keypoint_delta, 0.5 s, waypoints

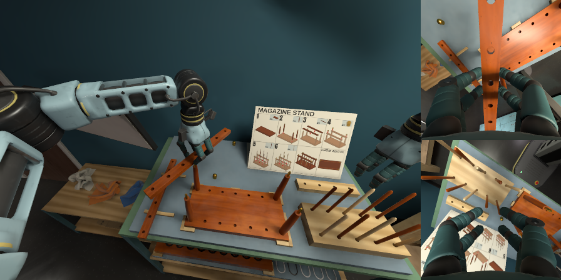R 417 332 241, 0 100 0, -93 0 -38, 27, tips 19 -21 131, 19 22 131, -19 21 131, -19 -21 131. L -47 363 342, -1 100 0, 76 1 -65, 21, tips 19 18 129, 19 -19 130, -19 -19 130, -19 18 130. Base. Head 7 41. Camera 1418, 0 66 75, 100 0 0

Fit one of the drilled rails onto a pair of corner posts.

R500500500496500498504500502t500499500i500500500m500500500r500500500 L602492497473499500532499501t500477489i500537477m500537477r500465479 B500500500
